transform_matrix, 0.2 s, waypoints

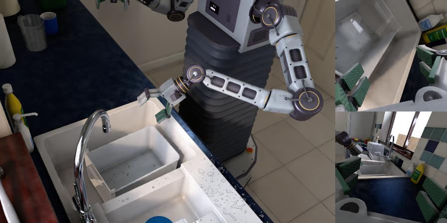R 494 -293 446, 50 86 -7, 87 -50 0, 112. L 582 214 265, 77 -17 -61, 53 -35 77, 100. Camera 1077 1066 1214, -41 -59 -69, -85 52 5
right matrix: 0.034 0.867 0.498 0.494 0.063 -0.499 0.864 -0.293 0.997 0.002 -0.072 0.446; gripper: 0.112
left matrix: 0.342 0.533 0.774 0.582 0.923 -0.345 -0.169 0.214 0.177 0.772 -0.610 0.265; gripper: 0.100

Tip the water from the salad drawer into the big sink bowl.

right matrix: 0.033 0.867 0.497 0.493 0.063 -0.498 0.865 -0.293 0.997 0.003 -0.071 0.446
left matrix: 0.506 0.404 0.762 0.589 0.709 -0.698 -0.101 0.205 0.491 0.591 -0.640 0.242
